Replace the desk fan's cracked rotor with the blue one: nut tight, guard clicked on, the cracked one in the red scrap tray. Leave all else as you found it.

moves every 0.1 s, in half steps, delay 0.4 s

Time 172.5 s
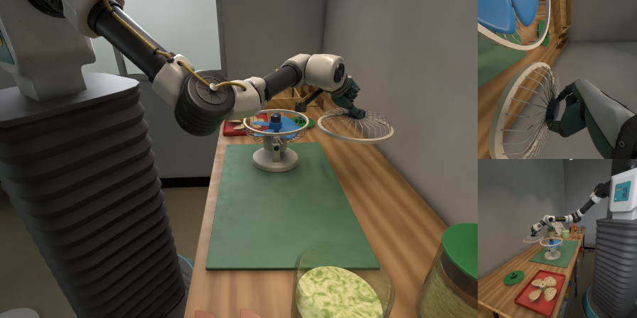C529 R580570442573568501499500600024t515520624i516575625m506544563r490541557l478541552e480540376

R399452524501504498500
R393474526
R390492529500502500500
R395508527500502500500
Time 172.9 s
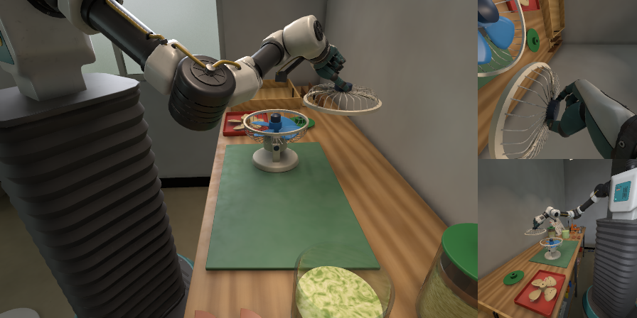C529 R567552445575567499501501600025t515520624i516575625m506544563r490542556l478542551e481531364

R402520526501504498500
R410530524
R419540522500502500500
R432548519498502499500
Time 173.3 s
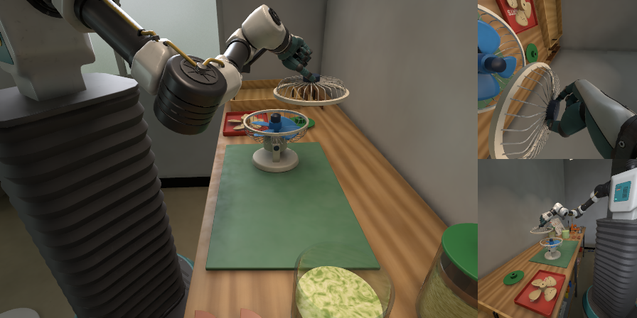C529 R545547450575566497503500600025t515520624i516575625m506544563r490542556l478542551e478530357

R457546513
R480536506500502500500
R495520502
hold
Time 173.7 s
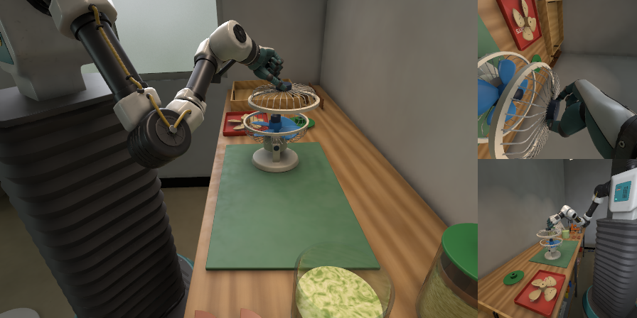C529 R527555454576565496505500600025t515520624i516575625m506544563r490542556l478542551e458554370

hold
hold
hold
hold
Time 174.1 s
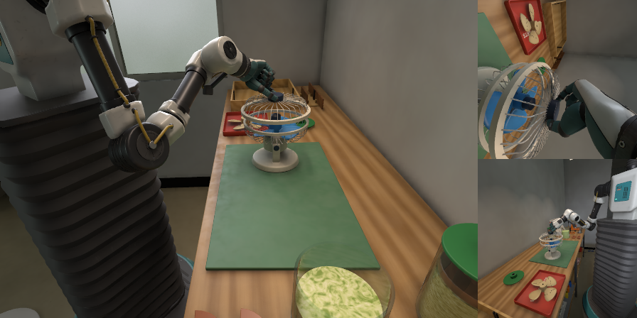C529 R523562455576565495506500600025t515520624i516575625m506544563r490542556l478542551e444562377

hold
hold
hold
R499498502
hold
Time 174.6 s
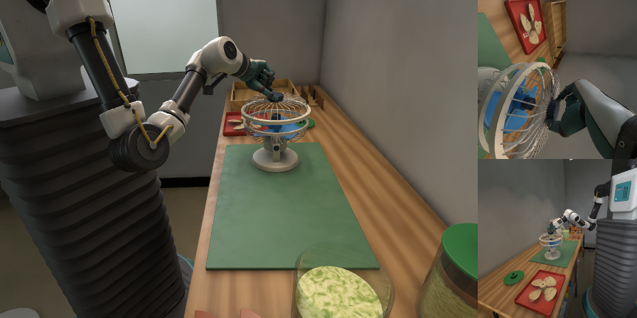C529 R523562455576565495506500600025t515520624i516575625m506544563r490542556l478542551e444562377

R498498504
R498498504
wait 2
R499508502
R498520504
R498526504501500498500
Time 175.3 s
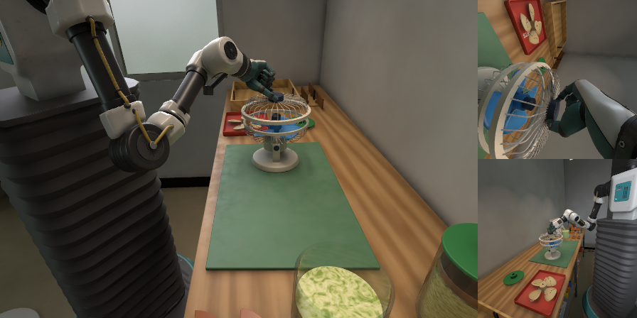C529 R523562456576565495506500600025t515520624i516575625m506544563r490542556l478542551e444562377

R498524504
R498518504
R499514502
R499514502
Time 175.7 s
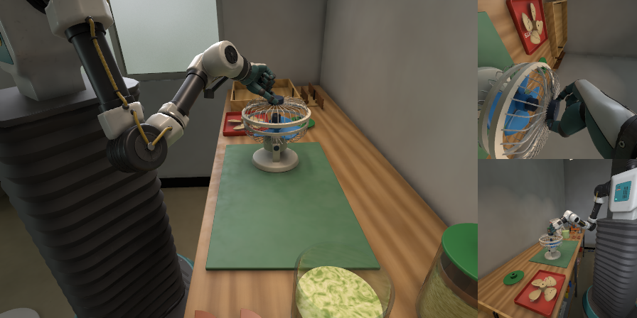C529 R523565456576565495506500600025t515520624i516575625m506544563r490542556l478542551e443563378

R499516502
R497518501
R499524502
R499532502
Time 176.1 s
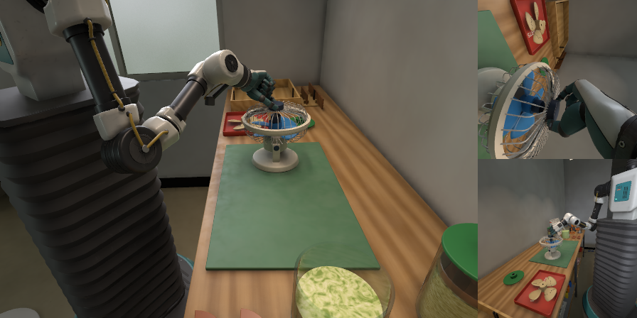C529 R523569456576564495506499600025t515520624i516575625m506544563r490542556l478542551e440564378

R502536501
R504534502
R504532500
hold
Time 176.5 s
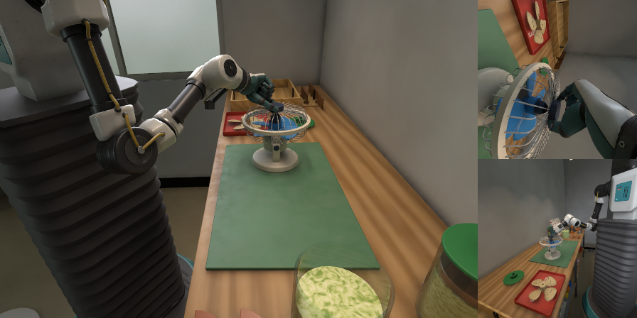C529 R523571456577563496506498600025t512520624i515574625m506544563r490542556l478542551e438564378

hold
R504518500
R504506500
R504494502
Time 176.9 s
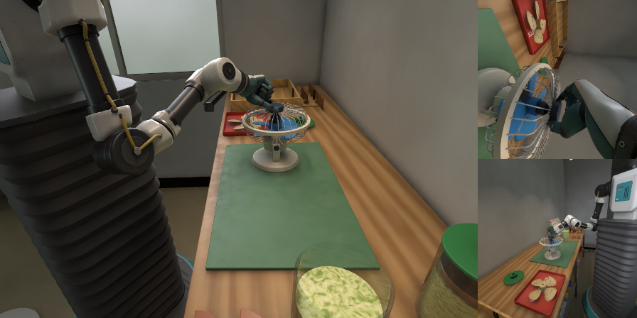C529 R523572456578562497507497600025t510520624i514574625m506544563r490542556l478542551e437564378

R502488501
R502490501
Rt502529492r499501500
hold
